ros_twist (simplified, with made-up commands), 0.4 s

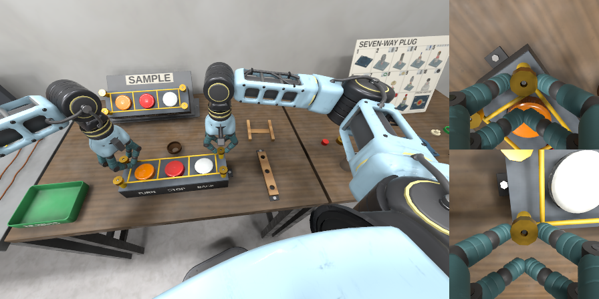R 433 -157 95, 0 0 -100, 36 93 0, 19, tips 18 -17 131, 19 18 131, -19 6 127, -19 -6 127. L 491 125 95, 0 0 -100, 58 -81 0, 19, tips 19 17 130, 19 -18 131, -19 -6 127, -19 6 127. Base. Camera 122 -31 525, 54 -24 -80, -41 -91 0

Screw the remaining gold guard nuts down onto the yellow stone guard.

right_twist: {linear: {x: -0.035, y: -0.018, z: 0.000}, angular: {x: 0.01, y: 0.02, z: -2.26}}
right_gripper: {position: 0.004}
right_thumb: {thumb_x: 0.000, thumb_y: 0.000, thumb_z: 0.000}
right_index: {index_x: 0.000, index_y: 0.000, index_z: 0.000}
right_middle: {middle_x: 0.000, middle_y: 0.000, middle_z: 0.000}
right_ring: {ring_x: 0.000, ring_y: 0.000, ring_z: 0.000}
left_twist: {linear: {x: 0.005, y: 0.041, z: 0.000}, angular: {x: -0.01, y: 0.00, z: -2.25}}
left_gripper: {position: 0.004}
left_thumb: {thumb_x: 0.000, thumb_y: 0.000, thumb_z: 0.000}
left_index: {index_x: 0.000, index_y: 0.000, index_z: 0.000}
left_middle: {middle_x: 0.000, middle_y: 0.000, middle_z: 0.000}
left_ring: {ring_x: 0.000, ring_y: 0.000, ring_z: 0.000}
cmd_vel: {linear: {x: 0.000, y: 0.000}, angular: {z: 0.000}}
